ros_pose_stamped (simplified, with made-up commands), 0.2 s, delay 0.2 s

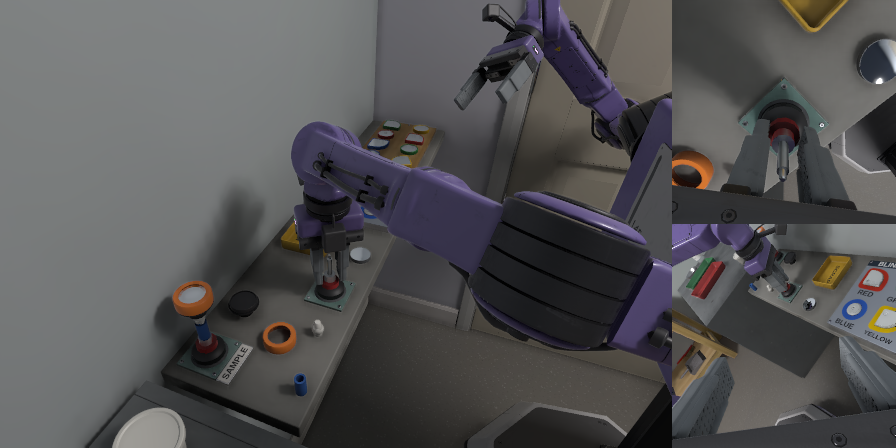R 354 -287 235, 47 73 -49, 61 -67 -43, 94. L 568 26 46, 1 0 -100, -90 -44 0, 27. Base. Camera 436 521 518, 19 -78 -59, -97 -23 -1
right_pose: {position: {x: 0.3542, y: -0.2868, z: 0.2352}, orientation: {x: -0.838, y: -0.211, z: -0.365, w: 0.346}}
right_gripper: {position: 0.0940}
left_pose: {position: {x: 0.5677, y: 0.0261, z: 0.0462}, orientation: {x: -0.848, y: 0.530, z: -0.002, w: 0.001}}
left_gripper: {position: 0.0273}
base: {forward: 0.0000, left: 0.0000, turn_left: 0.000}

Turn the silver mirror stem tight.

right_pose: {position: {x: 0.3540, y: -0.2866, z: 0.2353}, orientation: {x: -0.838, y: -0.211, z: -0.365, w: 0.346}}
left_pose: {position: {x: 0.5678, y: 0.0265, z: 0.0459}, orientation: {x: -1.000, y: 0.007, z: -0.003, w: 0.001}}
base: {forward: -0.0001, left: 0.0000, turn_left: 0.000}
